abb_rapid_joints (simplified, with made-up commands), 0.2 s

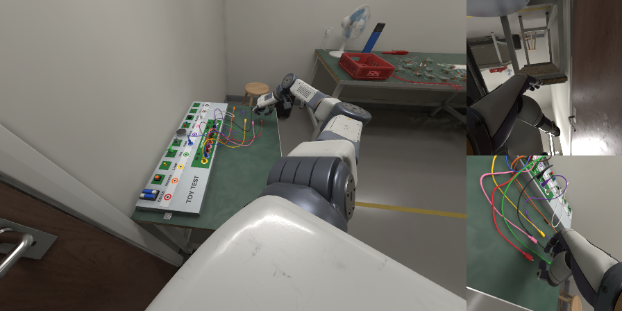R joints -33 76 37 58 111 -62 -84, 387 -761 796, 13 -24 -96, 87 49 0, 10, tips 17 29 106, 17 65 108, 7 43 74, -10 40 66, -22 39 59. L joints -41 13 11 53 144 -107 56, 92 277 596, 68 -20 70, -24 85 47, 96, tips 15 12 123, 21 -106 124, 4 -106 125, -13 -107 122, -28 -104 102. Torso joints 581. Base. Head -55 48. Camera 95 -64 1290, 38 -54 -75, -82 -57 0
T_ROB_R: MoveAbsJ [-32.9,75.8,36.9,57.8,111.4,-62.1,-84.0], v10, fine, tool0;
T_ROB_R: g_MoveTo 9.7;
T_ROB_R: Set_thumb [17.4,29.5,106.4];
T_ROB_R: Set_index [17.5,64.8,107.8];
T_ROB_R: Set_middle [6.6,43.4,74.0];
T_ROB_R: Set_ring [-9.7,40.1,66.3];
T_ROB_R: Set_little [-21.7,39.2,59.5];
T_ROB_L: MoveAbsJ [-40.9,12.9,11.3,53.1,144.0,-106.7,56.3], v10, fine, tool0;
T_ROB_L: g_MoveTo 96.0;
T_ROB_L: Set_thumb [15.0,12.0,123.1];
T_ROB_L: Set_index [21.1,-105.7,124.2];
T_ROB_L: Set_middle [4.0,-106.2,125.3];
T_ROB_L: Set_ring [-12.5,-106.9,121.5];
T_ROB_L: Set_little [-28.2,-104.4,102.2];
Set_torso [581.1];
Set_base [0.0,0.0,0.0];
Set_head [-55.0,48.3];

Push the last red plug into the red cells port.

T_ROB_R: MoveAbsJ [-34.6,72.8,40.3,61.5,108.1,-59.4,-84.2], v80, fine, tool0;
T_ROB_R: g_MoveTo 9.9;
T_ROB_R: Set_thumb [17.5,28.7,106.5];
T_ROB_R: Set_index [17.2,64.9,107.7];
T_ROB_R: Set_middle [6.6,43.1,73.4];
T_ROB_R: Set_ring [-9.7,40.1,66.6];
T_ROB_R: Set_little [-21.5,39.2,59.0];
Set_head [-54.9,48.3];
